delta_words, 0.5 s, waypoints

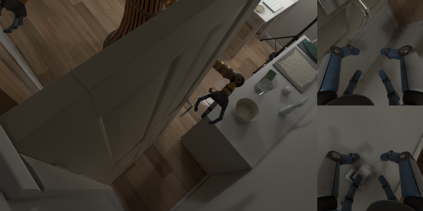R -736 1077 887, -64 56 -52, 63 0 -78, 90, tips 0 -55 179, 54 0 178, 0 54 178, -49 -1 177. L 463 1144 420, -59 51 -63, 36 86 37, 90, tips 0 55 179, 55 0 179, 0 -55 179, -55 0 179. Camera 2245, 15 92 37, 99 -16 0

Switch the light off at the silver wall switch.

R right 2 down 2 away 2 tipaway 1 tipright 1 open 18t500489500i512500501m500512501r465502503 L right 4 up 3 near 4 ccw 2 open 19t500512500i511500500m500488500r488500500
